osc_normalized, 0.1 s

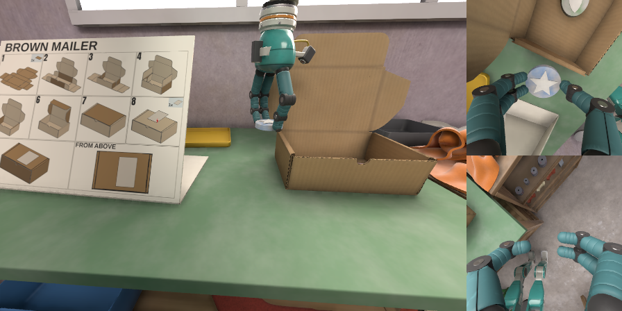R 515 -227 1000, 26 6 -96, -3 -100 -8, 36, tips 0 -27 130, 12 26 131, -12 26 131. L 469 268 968, 0 0 -100, -45 -89 0, 49, tips 0 33 145, 12 -33 146, -12 -32 147. Base. Head 46 24. Camera 171 66 1045, 64 65 -41, 72 -70 0

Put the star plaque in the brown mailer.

[0.000, 0.000, 0.000, 0.000, 0.000, 0.000, 0.43, 0.000, 0.000, 0.000, 0.000, 0.000, 0.000, 0.000, 0.000, 0.000, 0.103, -0.115, -0.031, 0.006, -0.012, -0.168, 0.46, 0.000, 0.000, 0.000, 0.000, 0.000, 0.000, 0.000, 0.000, 0.000, 0.000, 0.000, 0.000, 0.000, 0.000]
